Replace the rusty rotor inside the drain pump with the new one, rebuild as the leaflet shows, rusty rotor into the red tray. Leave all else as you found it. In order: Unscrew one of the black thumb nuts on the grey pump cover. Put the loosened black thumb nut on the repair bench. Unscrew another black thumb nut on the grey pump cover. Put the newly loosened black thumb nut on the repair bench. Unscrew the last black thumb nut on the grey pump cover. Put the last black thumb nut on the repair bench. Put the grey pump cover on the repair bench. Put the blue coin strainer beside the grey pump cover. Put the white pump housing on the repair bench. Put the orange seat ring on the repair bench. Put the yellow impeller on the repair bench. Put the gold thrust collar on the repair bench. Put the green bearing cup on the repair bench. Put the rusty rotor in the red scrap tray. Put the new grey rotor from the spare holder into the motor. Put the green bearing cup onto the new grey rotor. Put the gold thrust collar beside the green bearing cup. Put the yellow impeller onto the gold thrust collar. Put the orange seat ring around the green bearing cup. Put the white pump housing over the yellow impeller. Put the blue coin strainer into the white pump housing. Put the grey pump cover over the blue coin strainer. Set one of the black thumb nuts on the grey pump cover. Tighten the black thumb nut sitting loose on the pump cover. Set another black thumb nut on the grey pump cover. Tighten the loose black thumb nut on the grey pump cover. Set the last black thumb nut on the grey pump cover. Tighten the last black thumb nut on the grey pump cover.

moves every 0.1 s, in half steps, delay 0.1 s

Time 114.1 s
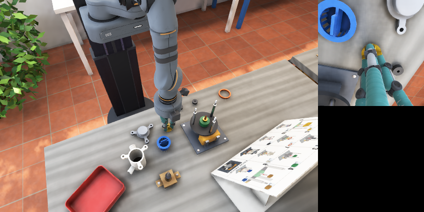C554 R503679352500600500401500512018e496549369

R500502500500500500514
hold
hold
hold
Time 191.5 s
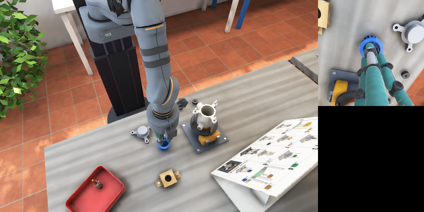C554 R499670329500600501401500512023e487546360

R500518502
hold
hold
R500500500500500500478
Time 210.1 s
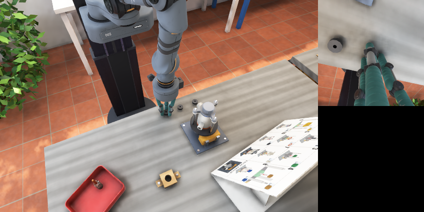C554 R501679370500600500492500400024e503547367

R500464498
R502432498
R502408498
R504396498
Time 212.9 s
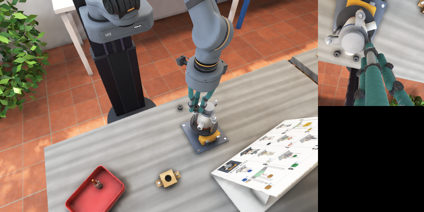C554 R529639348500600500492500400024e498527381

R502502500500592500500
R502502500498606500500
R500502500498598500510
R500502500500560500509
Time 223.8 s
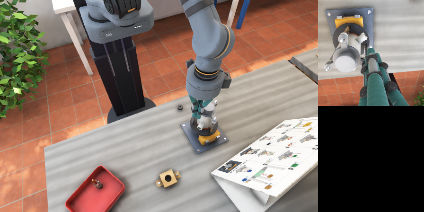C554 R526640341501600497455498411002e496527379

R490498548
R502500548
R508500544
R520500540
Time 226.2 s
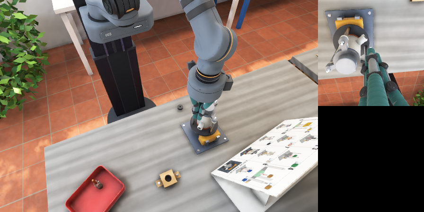C554 R531640341500600500455500411002e499530378

R478500500
R460500502
R454500518
R468500538
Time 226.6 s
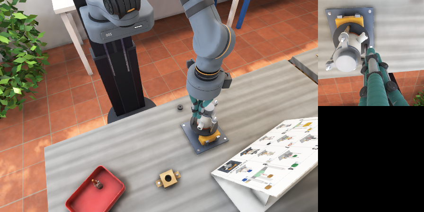C554 R526640341501600499455500411002e496528378

R490500548
R504500548
R508500542
R518500538
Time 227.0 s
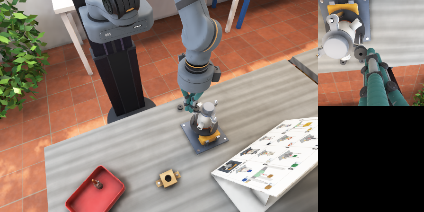C554 R522640350500600499455499411002e496524383

R530500528
R524498516
R512498508
R500492504
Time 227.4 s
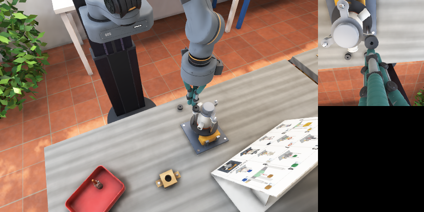C554 R527640355500600500455500410002e498524385

R496480500500498500500
R500478494500486500500
R506482484500472500518
R512492470500468500500
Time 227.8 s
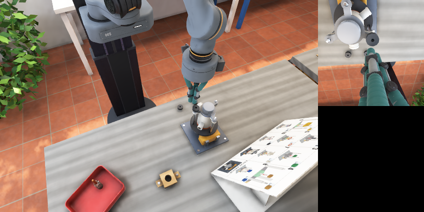C554 R527636354500600500462500407002e496522386

R516498460500468500500
R510502472500466500500
R504504490500468500519
R500502500500482500500
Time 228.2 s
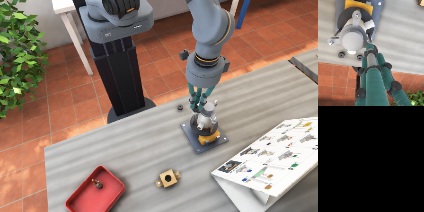C554 R529636348500600500487500401022e497525382

hold
hold
R500502498
R500510500
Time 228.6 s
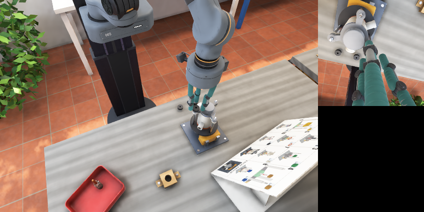C554 R529636348500600500492500400033e497525382

R500518500
R500518500
R502512500
R500506500
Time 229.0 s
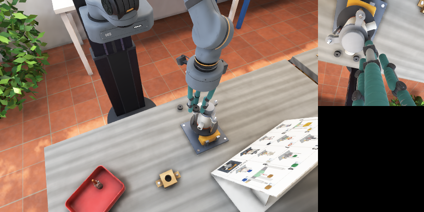C554 R529639348500600500492500400033e498527381

hold
hold
R500500500500500500486
hold
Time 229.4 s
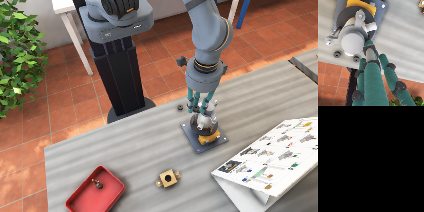C554 R529640348500600500492500400031e498527380

hold
hold
hold
hold
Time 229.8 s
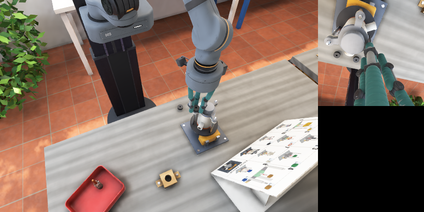C554 R529640348500600500492500400024e498527380

R502500502500506500494
R502500502500544500500
R502500502500586500500
R500500502500606500500
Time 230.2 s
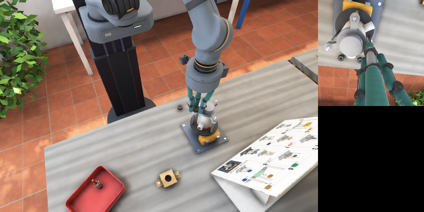C554 R529640348500600500461500408024e498527381

R500500502500602500500
R500500502500564500500
R502500502500526500500
hold
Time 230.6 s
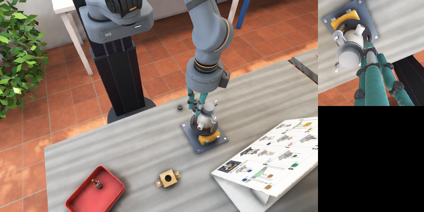C554 R529640348500600500423500436024e499527382

hold
R502500502500502500510
R502500502500502500509
hold
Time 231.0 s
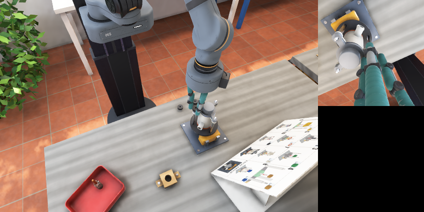C554 R529640348500600500422500437030e499527382

hold
R498496500
R498476506500494500500
R494458516500486500500e488474528
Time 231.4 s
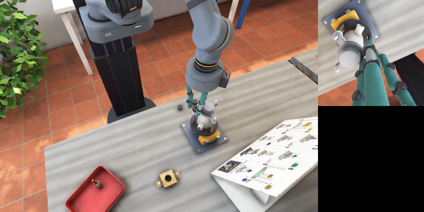C554 R529637349500600500423500436033e499526383

R484466538500476500500
R477484562500468500500
R475496574500464500500
R473500576502462500500
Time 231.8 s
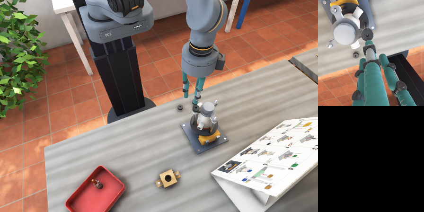C554 R525633361501600499439500420033e495518392

R473502576502462502500
R475508572502464502500
R482526554502464502500
R488548534502466502500
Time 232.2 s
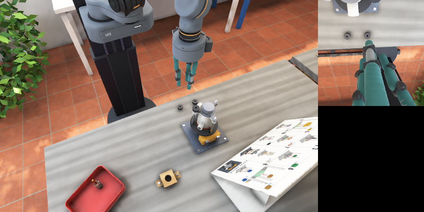C554 R519635376500600499465499406033e493514400

R494576516502478500500
R498594504502490500500
R500602500
R502602500
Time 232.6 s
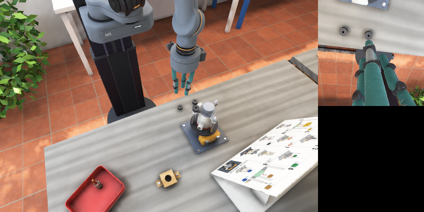C554 R518655378499600500475500403033e504525390

R502590500
R500568498
R500536498
hold
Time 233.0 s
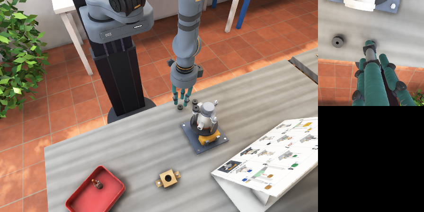C554 R518670378500600500475500403033e512538382

R500500500
hold
R500504500
R500524500
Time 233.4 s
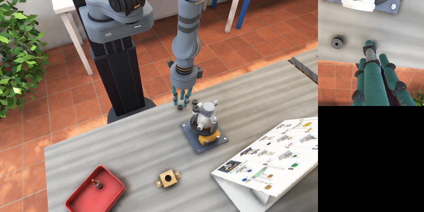C554 R518671378500600500475500403033e512538382

R500542500
R500542500
R500530500
R500516500
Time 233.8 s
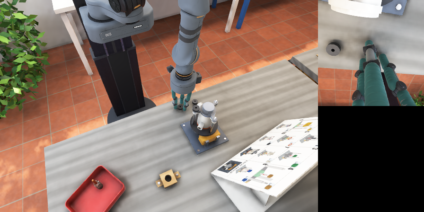C554 R518679378500600500475500403033e515546379

hold
hold
R500500500500500500482
hold
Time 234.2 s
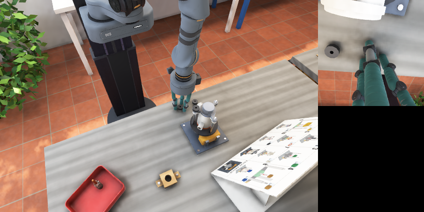C554 R518680378500600500475500403032e516547379

hold
hold
hold
hold
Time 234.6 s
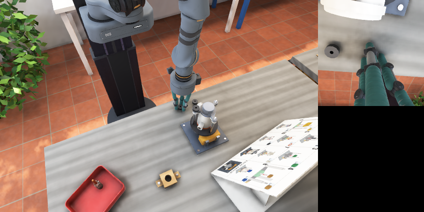C554 R518680378500600500475500403024e516547379

R500494500
R500464500
R500432500
R500408498
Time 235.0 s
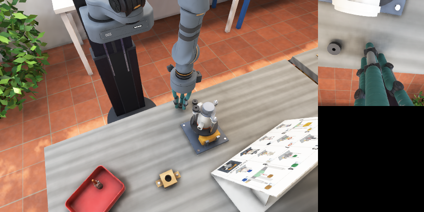C554 R518672377500600500475500403024e513539382

R502396494
R506392488
R512394484
R518398474
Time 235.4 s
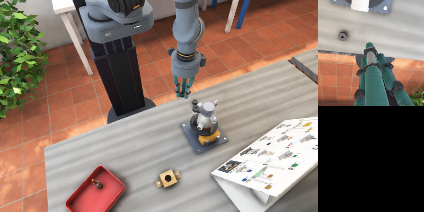C554 R520648375500600500475500403024e500521392

R524402464
R534416448
R545434432
R555460418
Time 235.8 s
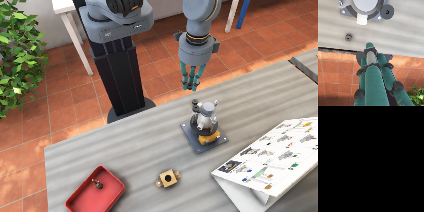C554 R527629365500600501475501403024e494517394

R561484409498500500500
R563498407
R561504411
R547510428
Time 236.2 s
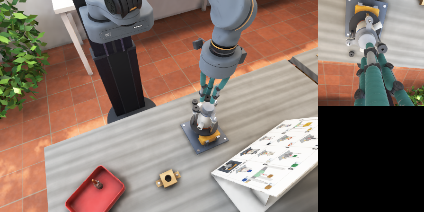C554 R541627345499600501475501403024e502529382

R534516450
R518510474
hold
R500500500
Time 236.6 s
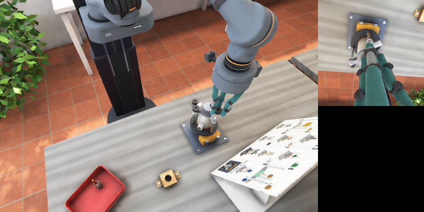C554 R545629339500600500475500403024e505535378

hold
hold
hold
R500500498
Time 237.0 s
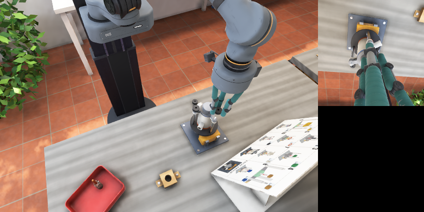C554 R545629339500600500475500403024e505535378

hold
R500500498
hold
hold
hold
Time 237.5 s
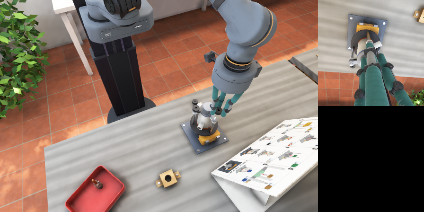C554 R545629338500600500475500403024e505536378

R500518500
R502536500
R502538500
R502530500
